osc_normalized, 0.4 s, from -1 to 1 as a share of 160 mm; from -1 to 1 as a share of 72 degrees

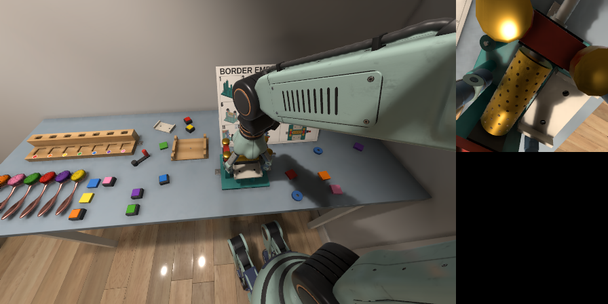R 314 38 97, 8 -4 -100, -97 25 -8, 94, tips 0 -54 147, 49 27 146, -49 27 146. Base. Camera 77 185 507, 57 -20 -80, -34 -94 0

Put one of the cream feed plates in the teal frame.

[0.001, 0.000, -0.041, 0.000, 0.000, 0.000, -0.12, 0.000, 0.000, 0.000, -0.013, 0.000, 0.000, 0.013, -0.007, 0.000, 0.000, 0.000, 0.000]
